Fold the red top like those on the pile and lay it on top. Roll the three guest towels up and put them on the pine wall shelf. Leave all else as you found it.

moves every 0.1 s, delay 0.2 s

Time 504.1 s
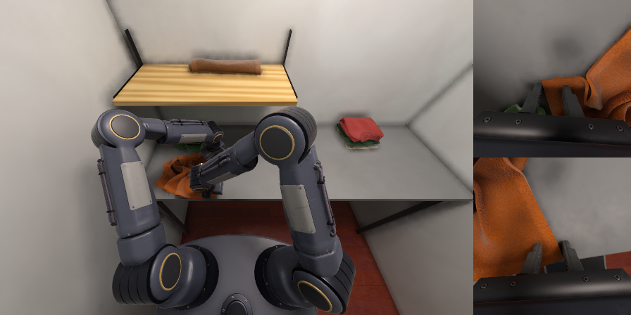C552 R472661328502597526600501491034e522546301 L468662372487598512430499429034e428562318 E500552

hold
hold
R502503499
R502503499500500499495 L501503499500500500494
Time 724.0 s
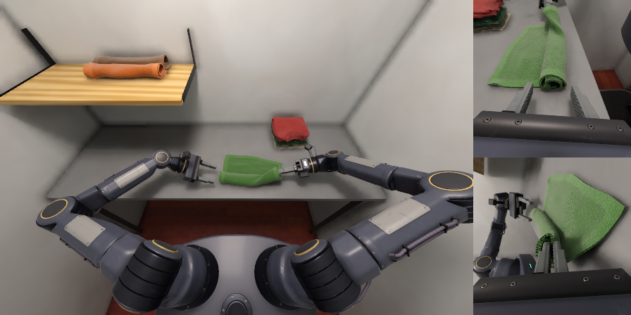C552 R545648346407537500535587534005e620579286 L474652345587550500493512401063e372616286 E500552

L512505498510506505500
L514506498510506506500
L515505498509506505500
L514504498507504504500
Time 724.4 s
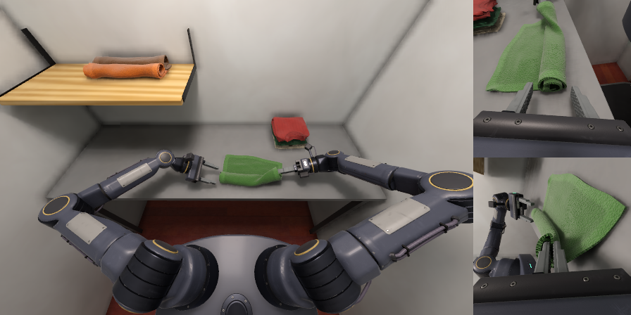C552 R545648346407537500535587534005e620579286 L478654344583556500484523404063e373614290 E500552

L515504498505503502500
L515503498504502501500
L514503498503502501500
L511502498502502501500
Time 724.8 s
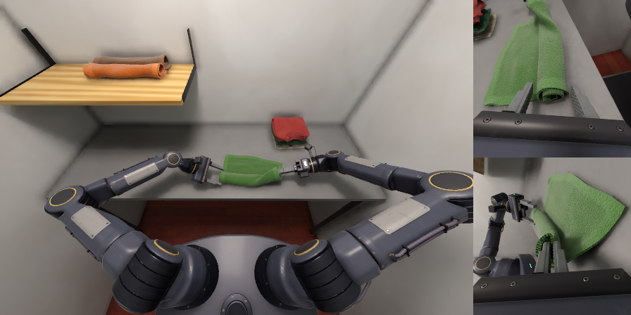C552 R545648346407537500535587534005e620579286 L484656344581558500479529407063e376612294 E500552

L508501499
hold
L501499499
hold
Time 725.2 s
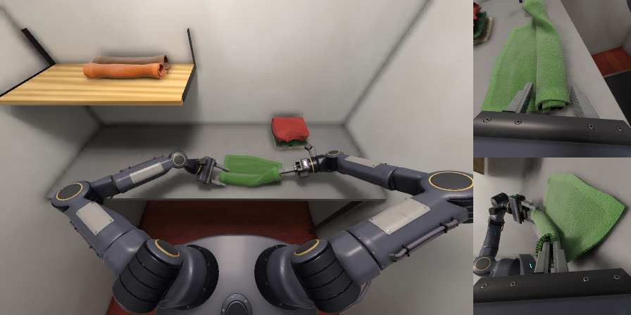C552 R545648346407537500535587534005e620579286 L487657344581559500478530407063e377612297 E500552

L500499499501500500490
hold
hold
hold
hold
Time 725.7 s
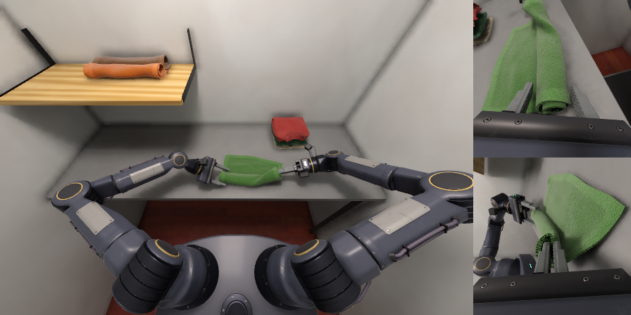C552 R545648346407537500535587534005e620579286 L487657343581559500478531407059e377612297 E500552

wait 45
L499499499500500500490
L499499500500500500490
L500499500500500500490
L500499499500500500490
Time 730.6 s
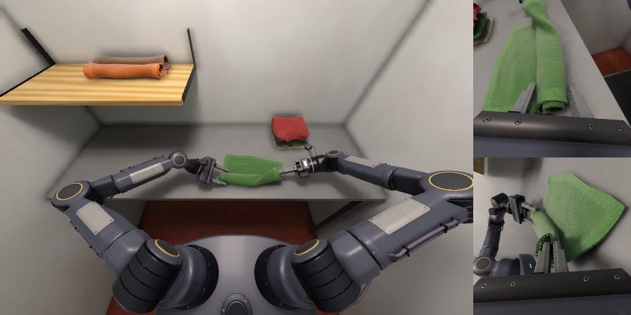C552 R545648346407537500535587534005e620579286 L487657344581559500478530407051e377612297 E500552

L500499499
L500499499500500500497
hold
hold
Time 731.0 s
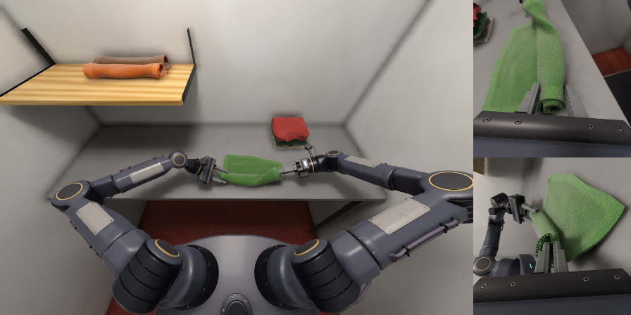C552 R545648346407537500535587534005e620579286 L487656344581559500478530407038e377611297 E500552

L500500499500500500490
L500499499
hold
hold
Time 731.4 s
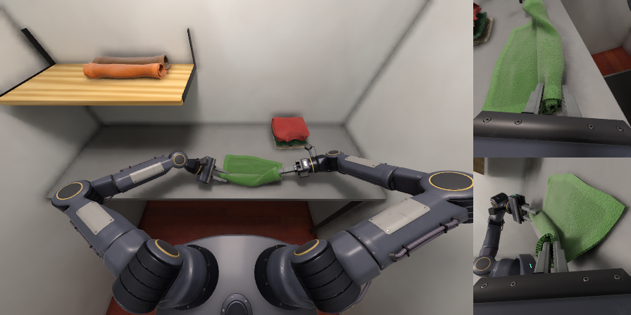C552 R545648346407537500535587534005e620579286 L487656344581559500478530407028e378611297 E500552

L499499500500500500490
L499499500500500500490
L500499500500500500496
L500500499
L500500499500500500491
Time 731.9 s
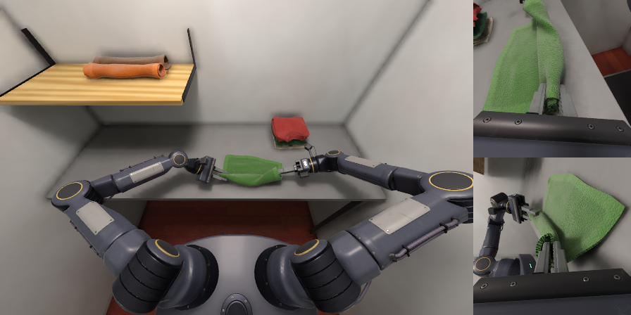C552 R545648346407537500535587534005e620579286 L487656344581559500478530407018e378611298 E500552

L499499499501500500491
L499499499501500500492
L500499499500500500492
L500499499500500500493
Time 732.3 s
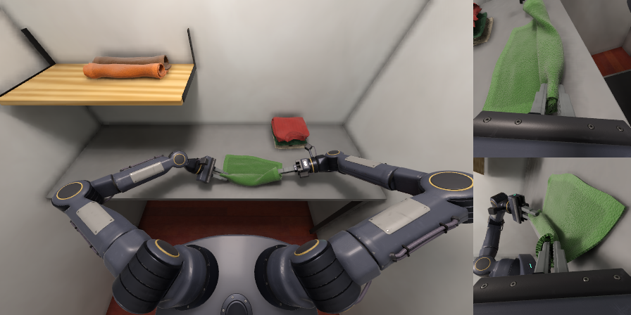C552 R545648346407537500535587534005e620579286 L487656344581559500478531407014e377611297 E500552

L500499499500500500493
L499500499500500500493
L500500499
hold
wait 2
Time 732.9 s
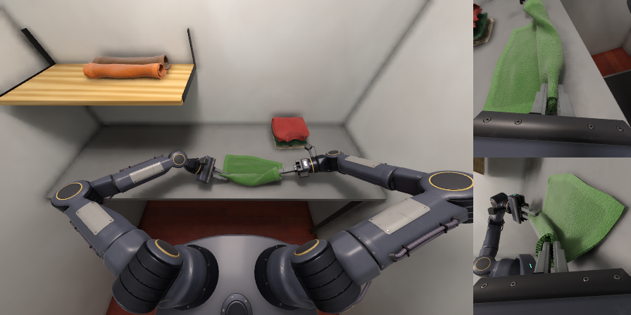C552 R545648346407537500535587534005e620579286 L487656344581559500478530407014e377611297 E500552

hold
L499495500494496497500
L498491501488491494500e497509494
L497489502483488493500e496509493
L498490502482488493500e497504495
L498492502480488494500
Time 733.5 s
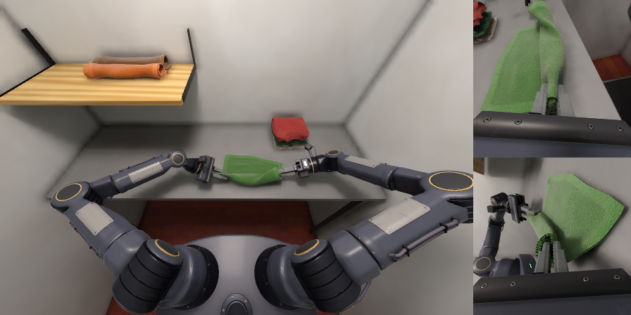C552 R545648346407537500535587534005e620580286 L487654344585553500489518402014e376614295 E500552

L498492501479488494500
L499494500477488495500
L499496500476488496500
R500500499499500500500 L499496501473487497500
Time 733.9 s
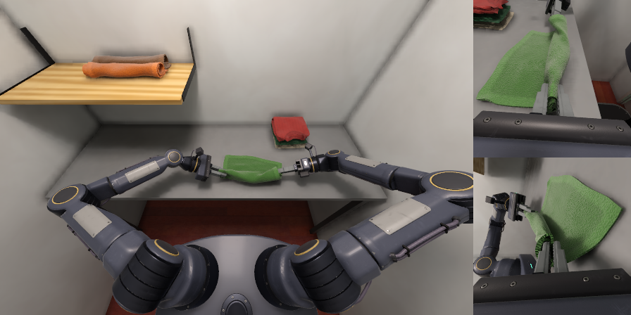C552 R545647346407537500535587534005e620579286 L486650345589546500506488401012e376612294 E500552

L499496501472486497500
R500499499498501500500 L499497500471485498500
R500499499 L499497500469485498500
R500499499498501500500 L499497500468485498500
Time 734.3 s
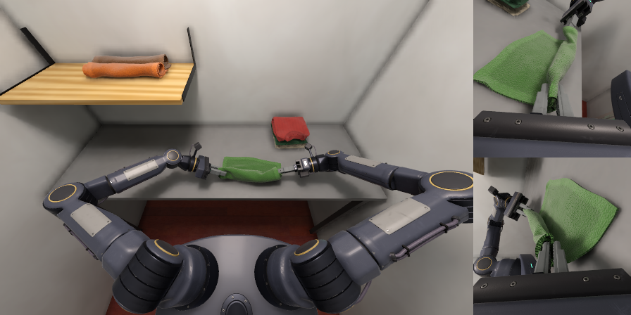C552 R545647346407537500535588533005e620579286 L486649346590543500521456413012e376607294 E500552

R500500499497501500500 L499497501467485497500e502489502
R500499499496501500500 L499497500466485498500
R500499499496501499500 L499498500465485498500
R500499499497501499500 L499498500465485499500
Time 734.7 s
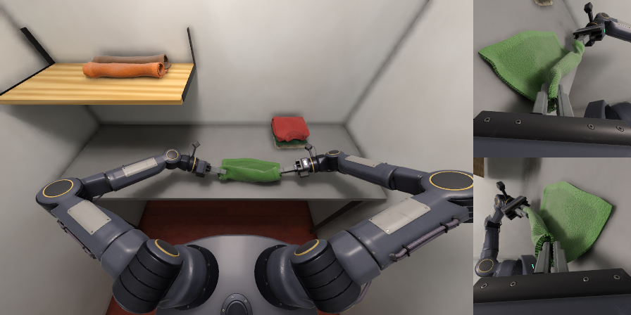C552 R545647346407537500535589529005e620578286 L486648346592540500534422448012e377602295 E500552

R500499499496502500500 L499498500465485498500
R500499499496502500500 L499498499465485499500e504487503
R500499499495502500500 L499499499465486499500
R500500499492503500500 L499499499465486499500
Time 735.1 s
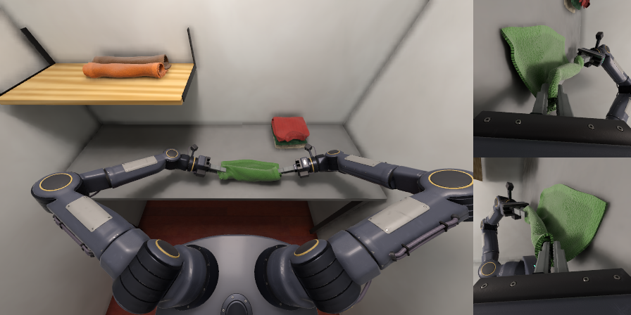C552 R545647346407537500537590523004e619578286 L486648346592538500538408505012e378596297 E500552

R501500499488505500500 L499499499465486499500
R501499499482507500500 L499498499464485500500
R500499499476509500500 L499499499465486500500
R500499499469512501500 L500499500464485499500
